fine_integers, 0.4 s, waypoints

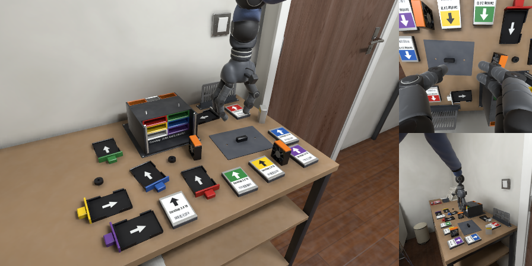R 782 -230 956, 0 1 -100, 13 99 1, 66, tips 0 -51 177, 15 37 178, -15 37 178. Base. Camera 187 274 1388, 70 -44 -56, -51 -86 4
78230,-22979,95562,2113,31328,120,6555,0,-5088,17669,1517,3726,17813,-1517,3708,17813,0,0,0

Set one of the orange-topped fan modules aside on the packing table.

79952,-13917,92705,2457,31274,39,4765,0,-4087,17574,1517,3119,17713,-1517,2991,17712,0,1,4
